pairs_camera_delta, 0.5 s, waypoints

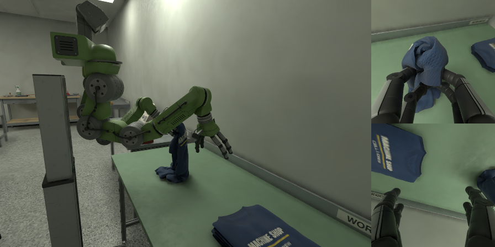R 120 119 847, 27 87 41, -74 -8 66, 126, tips 18 -74 147, 18 74 147, -18 74 147, -18 -74 147. L -64 56 1186, 71 69 18, 11 14 -98, 4, tips 19 0 146, 18 -20 145, -18 -1 146, -18 7 146. Base. Camera 1435, 3 -98 -22

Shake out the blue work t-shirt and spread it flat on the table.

R: position x=-15 y=+5 z=+37 rotation rx=+1.5 ry=-4.2 rz=-1.6 ring ring_x=+0 ring_y=+0 ring_z=+0 | L: position x=+46 y=+67 z=+37 rotation rx=-1.5 ry=-5.3 rz=+5.0 grip=-4 thumb thumb_x=+0 thumb_y=-33 thumb_z=-26 index index_x=+0 index_y=+46 index_z=-29 middle middle_x=+0 middle_y=+44 middle_z=-41 ring ring_x=+0 ring_y=-45 ring_z=-38 | base forward=+0 left=-1 turn_left=+0.0
